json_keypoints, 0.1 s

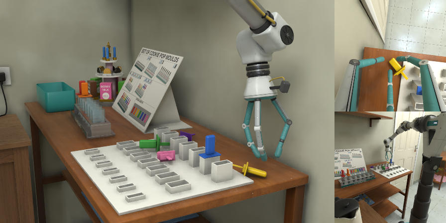R 136 -857 61, -20 -13 -97, -17 98 -9, 42, tips 0 -27 200, 24 14 199, -24 13 199. Base. Camera -843 -681 419, 97 8 -25, 8 -100 0
{"arm": {"points": [160.4, -841.8, 177.8, 141.6, -887.6, 64.2, 131.2, -826.5, 58.3], "thumb": [0.0, -27.1, 199.5], "index": [24.2, 13.7, 199.3], "middle": [-24.2, 13.4, 199.1]}, "base": [0.0, 0.0, 0.000]}

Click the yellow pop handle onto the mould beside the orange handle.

{"arm": {"points": [160.1, -846.8, 178.3, 126.4, -887.5, 66.1, 145.8, -828.8, 56.5], "thumb": [0.0, -27.7, 198.8], "index": [24.3, 13.7, 199.2], "middle": [-24.3, 13.4, 199.0]}, "base": [0.1, 0.1, 0.000]}
